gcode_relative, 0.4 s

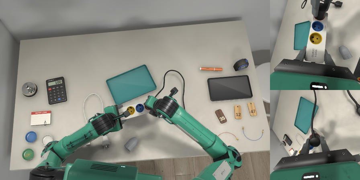R 508 -72 187, 30 38 -87, -28 -84 -46, 36. L 457 58 176, 53 -23 -82, -83 -33 -45, 58. Camera 3 -156 1613, 37 11 -92, 14 -99 -6

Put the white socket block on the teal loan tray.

T1 G91 G1 X2.1 Y1.9 Z-4.0 A-0.5 B0.9 C0.3 S0.2
T2 G91 G1 X0.4 Y-0.3 Z-0.3 A-0.2 B0.0 C0.1 S47.9
